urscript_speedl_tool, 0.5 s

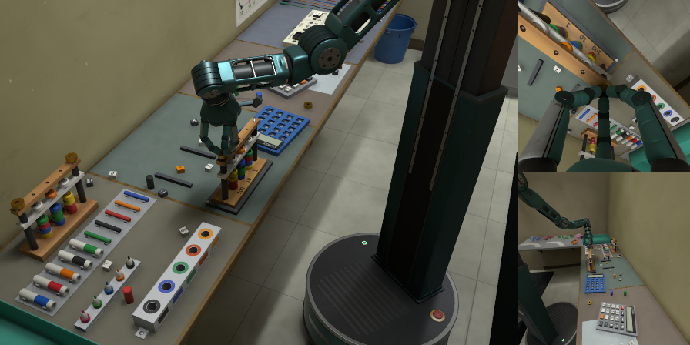R -88 815 1092, 0 100 -1, -25 -1 -97, 9, tips 0 -13 153, 11 7 153, -11 6 152. Base. Camera 1008, 0 63 77, 100 0 0

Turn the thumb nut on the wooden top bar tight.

speedl(in_tool([0.000, 0.001, -0.002, 0.00, 0.00, -2.01]), a=5)
rq_move(238)
set_thumb([0.000, 0.003, -0.002])
set_index([0.000, 0.000, 0.000])
set_middle([0.000, 0.000, 0.000])
set_base([0.000, 0.000, 0.000])
